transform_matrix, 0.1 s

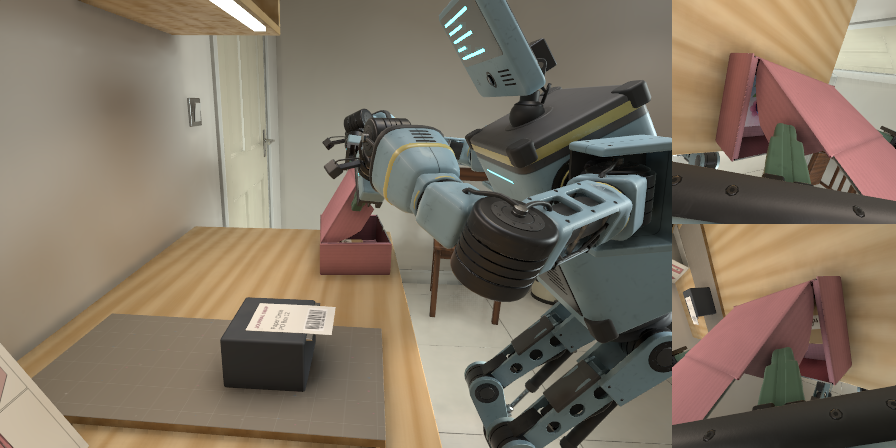R 511 -185 1017, 11 68 -73, 7 -74 -67, 0. L 492 68 1016, 23 -64 -73, 7 -74 67, 0. Base. Camera 503 926 1228, 4 -96 -29, -100 -4 1
right matrix: 0.992 0.069 0.109 0.511 -0.023 -0.736 0.676 -0.185 0.127 -0.673 -0.729 1.017; gripper: 0.000
left matrix: 0.971 0.073 0.228 0.492 0.206 -0.741 -0.640 0.068 0.123 0.668 -0.734 1.016; gripper: 0.000
base: 0.000 0.000 0.000

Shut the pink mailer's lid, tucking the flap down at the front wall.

right matrix: 0.987 0.068 0.146 0.490 -0.049 -0.737 0.674 -0.186 0.153 -0.672 -0.724 0.992
left matrix: 0.962 0.074 0.264 0.471 0.231 -0.740 -0.632 0.065 0.148 0.669 -0.729 0.990
